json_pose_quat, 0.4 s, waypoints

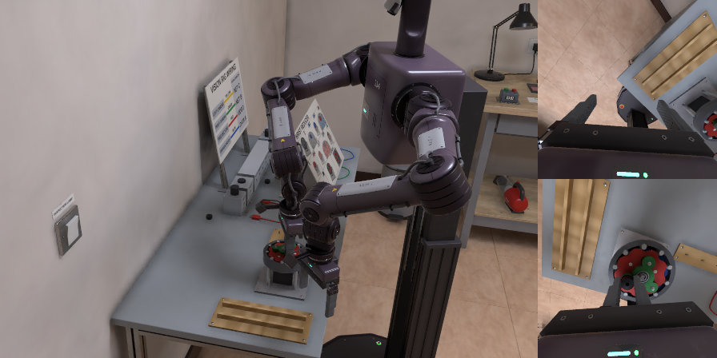R 354 71 137, 1 0 -100, 6 -100 0, 22. L 328 322 170, -1 -1 -100, 36 -93 0, 109. Base. Camera 607 1370 1069, -13 -87 -47, -99 13 3
{"right": {"position": [0.354, 0.071, 0.137], "rotation": [0.001, 1.000, 0.030, 0.003], "gripper": 0.022}, "left": {"position": [0.328, 0.322, 0.170], "rotation": [0.002, 0.983, 0.182, -0.004], "gripper": 0.109}, "base": [0.000, 0.000, 0.000]}

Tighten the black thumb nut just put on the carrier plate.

{"right": {"position": [0.352, 0.071, 0.136], "rotation": [-0.002, 0.916, -0.401, 0.001], "gripper": 0.016}}
